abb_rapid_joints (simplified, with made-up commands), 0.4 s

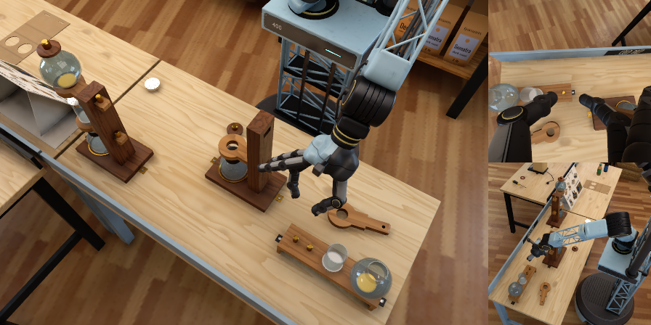R joints -83 38 -55 117 26 19 112, 630 345 274, 49 -8 -87, -8 -100 5, 39, tips 0 -35 176, 30 125 156, 0 28 177, -30 123 158. Torso joints 525. Camera 1036 487 1116, -40 -33 -86, -61 80 -2
MoveAbsJ [-83.3,38.3,-55.2,117.1,25.6,19.1,111.6], v10, fine, tool0;
g_MoveTo 39.0;
Set_thumb [0.0,-34.6,176.1];
Set_index [30.3,125.3,156.5];
Set_middle [0.0,27.7,177.4];
Set_ring [-30.3,123.4,157.5];
Set_torso [524.8];

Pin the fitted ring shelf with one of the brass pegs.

MoveAbsJ [-69.7,36.2,-37.2,122.6,24.7,-0.6,100.5], v200, fine, tool0;
g_MoveTo 36.8;
Set_thumb [0.0,-31.4,176.2];
Set_index [30.3,125.5,156.8];
Set_middle [0.0,28.9,177.4];
Set_ring [-30.3,124.5,156.1];
